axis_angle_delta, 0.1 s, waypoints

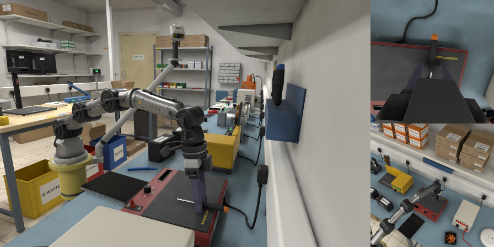R 577 333 57, 11 11 -99, 71 -71 0, 41. Camera 1025 59 408, -87 43 -24, 44 90 2

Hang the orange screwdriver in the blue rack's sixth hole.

position: 0.0 0.0 0.1; rotation: -0.06 0.08 1.00 0.5; gripper: 0.1
